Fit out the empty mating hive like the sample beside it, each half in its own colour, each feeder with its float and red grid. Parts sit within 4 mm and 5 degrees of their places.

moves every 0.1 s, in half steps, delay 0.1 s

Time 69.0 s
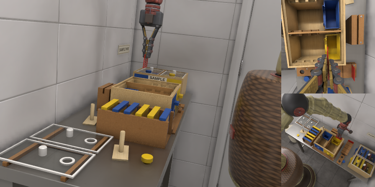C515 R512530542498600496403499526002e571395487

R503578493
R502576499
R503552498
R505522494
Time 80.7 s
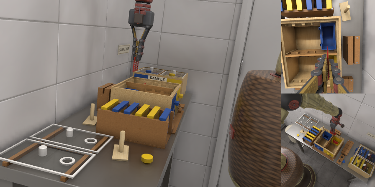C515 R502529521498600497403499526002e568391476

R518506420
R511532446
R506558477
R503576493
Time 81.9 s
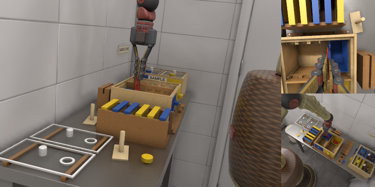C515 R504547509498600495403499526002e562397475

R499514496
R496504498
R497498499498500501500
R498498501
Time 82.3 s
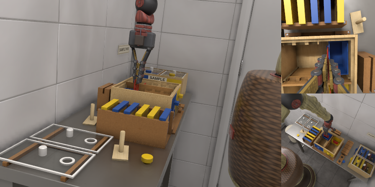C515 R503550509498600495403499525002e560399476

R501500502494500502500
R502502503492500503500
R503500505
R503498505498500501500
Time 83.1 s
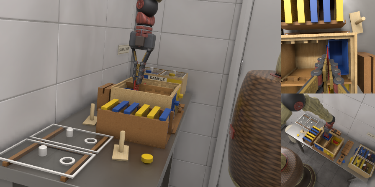C515 R504552511497599490403499525002e560401479

R502526489512500497500
R501534484518500495500
R501532487515500497500
R500526493
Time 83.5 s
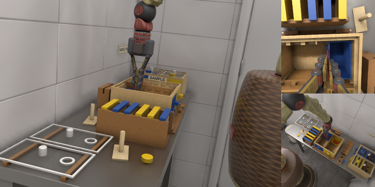C515 R503559509500600500403500525002e556404477

R502514499
hold
hold
hold
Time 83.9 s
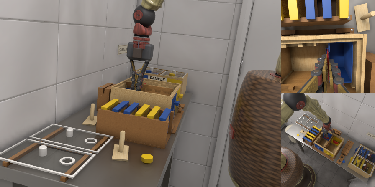C515 R503561509499600500403499525002e555405477

hold
hold
hold
R501498497
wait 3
R503498498500500500517
hold
hold
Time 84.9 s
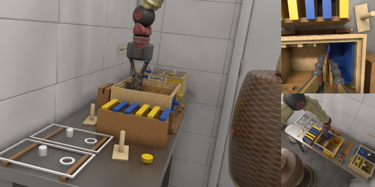C515 R503561509499600500403499525002e555405477

hold
hold
R501496497
R501484497
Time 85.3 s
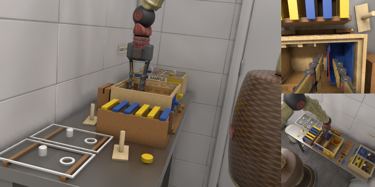C515 R503561509500600500403500525023e555405477

R501460497
R502436499
R503426498
R504428492
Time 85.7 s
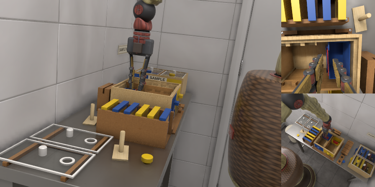C515 R503553509499600500403499525023e560399474

R506436484
R514460461
R526490431
R533514410
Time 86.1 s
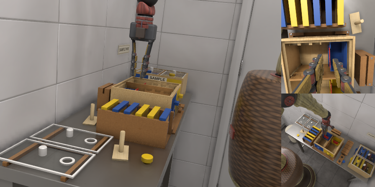C515 R505542504499600500403499525023e565392468

R535526403
R534528404
R535532406
R536532407498502501500
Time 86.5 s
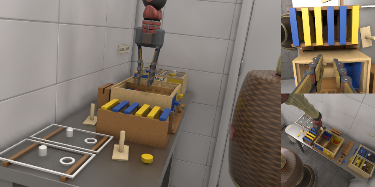C515 R512548484499600501403499525023e565391459

R537534409
R531530418
R525526434
R517518457
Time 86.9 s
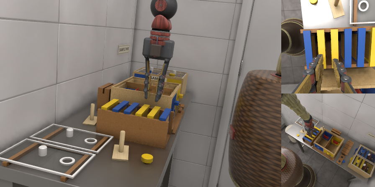C515 R518555465499600501403499526023e563392452

R509508482
hold
hold
hold
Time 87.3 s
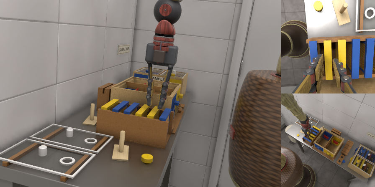C515 R520557461499600500403499526023e562393451

hold
hold
R502498503
hold
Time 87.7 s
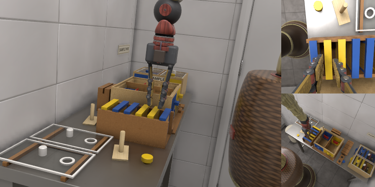C515 R520557462499600500403499526023e562393451

hold
hold
R503512501
R503528501
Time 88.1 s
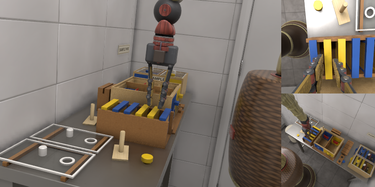C515 R520558462499600500403499526023e562394451

R503532501
R500522500500500500500
R501508502
R503500501
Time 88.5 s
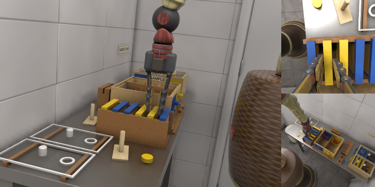C515 R520564462500600500403500526023e558397452

hold
hold
R501498502500500500489
hold
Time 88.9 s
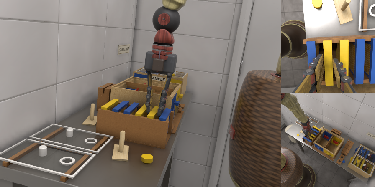C515 R520564462499600500403499526023e558397452

hold
hold
hold
hold
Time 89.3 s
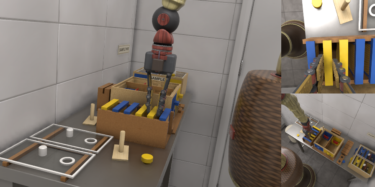C515 R520564462500600500403500526020e557398452

R503492501
R503470501
R503448501
R501432502
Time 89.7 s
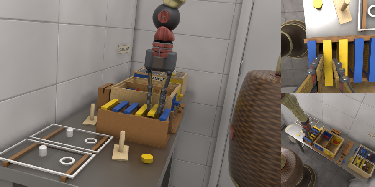C515 R520559462499600500403499526020e561394451

R503428501
R501426502
R499426503
R503420508
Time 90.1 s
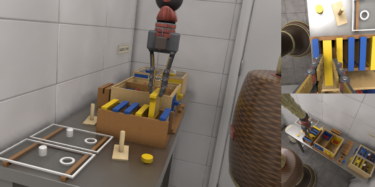C515 R520546462499600500403499526020e570387449

R505414518
R513420544497500499500
R523436572
R527460593496500501500
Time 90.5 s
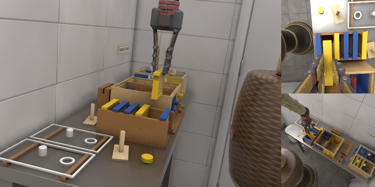C515 R522528470499600499403499526020e585378449

R527478603
R528490604497500499500
R528492604497500499500
R530492603498500501500
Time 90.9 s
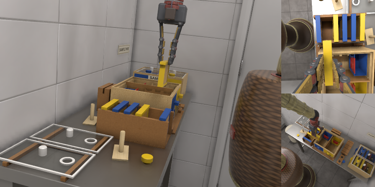C515 R528525491498600495403500526020e588378457

R530490603498500501500
R531490602498500501500
R530490603498500501500
R528494604497500499500
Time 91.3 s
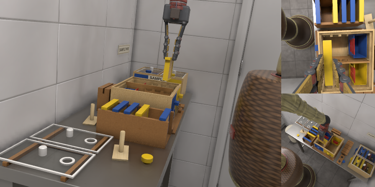C515 R533524510497600492403499526020e589379465

R527498603
R526518591500500500500
R523538572500500500500
R514552541500500500500
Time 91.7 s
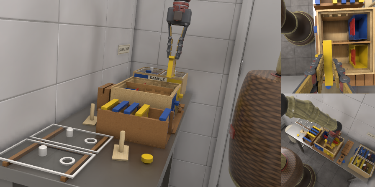C515 R538526531497599490403500526020e588383477

R506554515
R502536499
hold
hold
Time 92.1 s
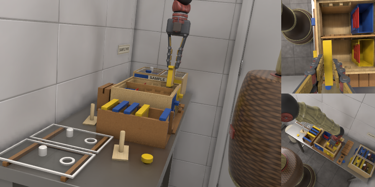C515 R539535535497599490403500526020e585389484

hold
hold
hold
R501498497
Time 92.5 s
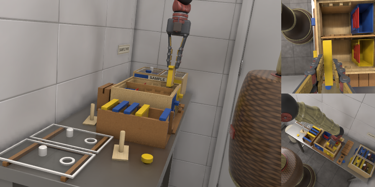C515 R539535535497599490403500526020e584389485

hold
hold
hold
R503514498
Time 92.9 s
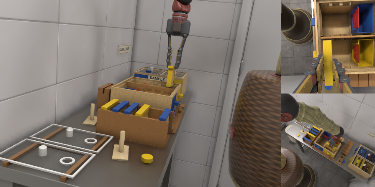C515 R539535534497599490403500526020e584389484

R503530498
R503528501
R502514503503500501500
R502524496509500499500
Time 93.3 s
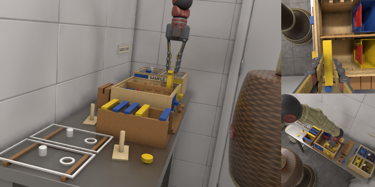C515 R539541535497599490403500526020e583392487

R500542486515500497500
R497554485515500497500
R495552489511500498500
R498538494506500498500
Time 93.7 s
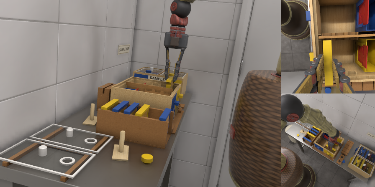C515 R539551533500600499403500526020e578396488

R501522494
R503512493
R504512492
R504516495
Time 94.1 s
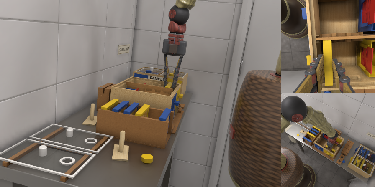C515 R538555532500600500403500526020e576398489

R503520498
R503512501
hold
R503500498
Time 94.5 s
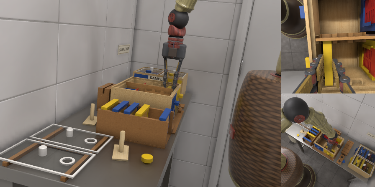C515 R539559532500600500403500526020e575400490

hold
R503500498501498502510
R503500498501498502504
hold
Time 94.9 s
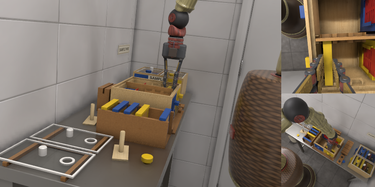C515 R539559532500600501403500526019e575400490

hold
R505498497498500501500
R505478497
R505450497
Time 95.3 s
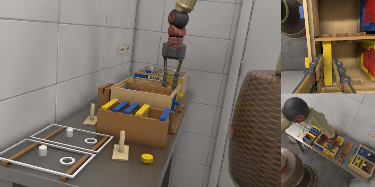C515 R539558532500600500403500526023e575400490

R503422498
R504416492
R497434471
R491462438
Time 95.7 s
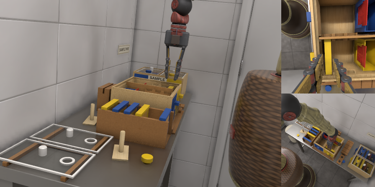C515 R539543530499600500403499526024e581391482

R489490406
R486504391
R487514385
R488516387
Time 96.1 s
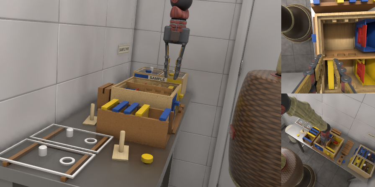C515 R535543510500600501403500526024e580387471

R490518386
R488518387
R488522387
R488524387
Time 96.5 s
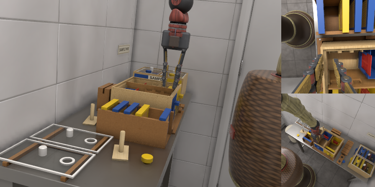C515 R532548486500600501403500526024e576387461

R489526389
R489528391
R490532407498500501500
R493534430
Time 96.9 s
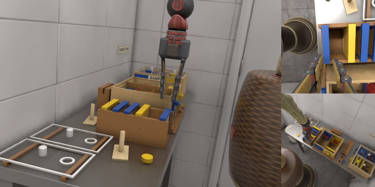C515 R530553466500600501403499526024e572388454

R497526461
hold
hold
hold
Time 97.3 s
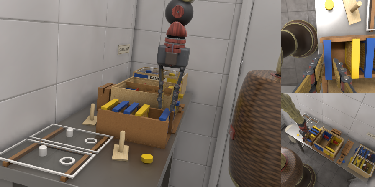C515 R529558459500600501403500526024e567391450

hold
hold
R502514499
R503528501
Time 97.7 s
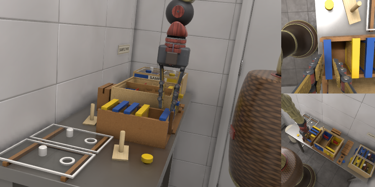C515 R529559459499600500403499526024e566392450

R503530501
R501520502
R503508501
hold
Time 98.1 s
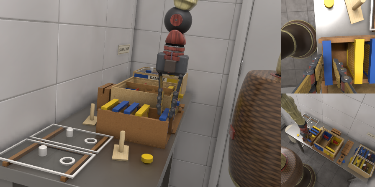C515 R529564459500600500403500526024e562396451

R503496501
hold
hold
hold
hold
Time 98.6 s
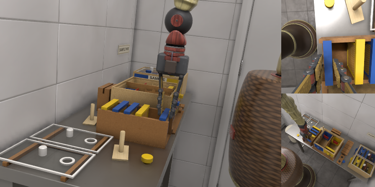C515 R529564459499600500403499526024e562396451

R502496503
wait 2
R503498501
hold
R503498501500500500489
hold
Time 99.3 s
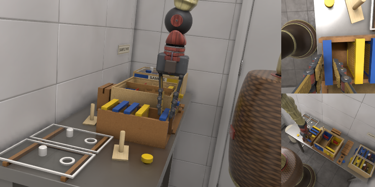C515 R529564460500600500403499526024e562396451

hold
hold
hold
hold
hold
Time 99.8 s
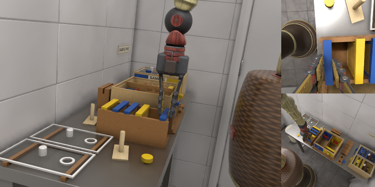C515 R529564460500600500403500526020e562396451

hold
R503484501
R501460502
R501438502
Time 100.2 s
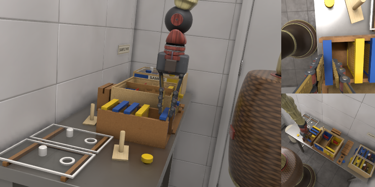C515 R529562460499600500403499526020e563395451

R501428502
R503426501
R500426500
R501424504
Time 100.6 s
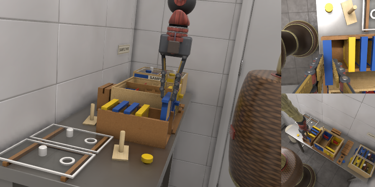C515 R529546459499600500403499526020e577384447

R501418512
R503416532502500499500
R505424560503500498500
R504442584506500498500
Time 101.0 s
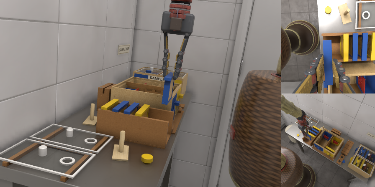C515 R529531464499600501403499526020e587378446

R504464601508500497500
R504480609509500496500
R504488611511500498500
R505502603511500498500
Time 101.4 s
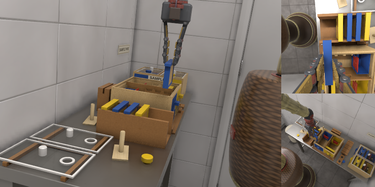C515 R530524487501600506403500526020e591376451

R506522590509500499500
R505542564
R504554531504500499500
R503546508
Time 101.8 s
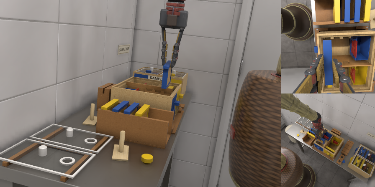C515 R531532501502600509403500526020e584381459

R502524499
hold
hold
hold
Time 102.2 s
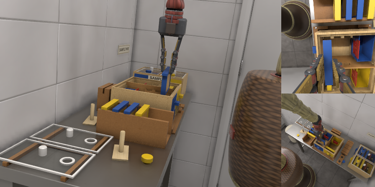C515 R531535501502599510403500526020e582382460

hold
hold
R501498497
hold
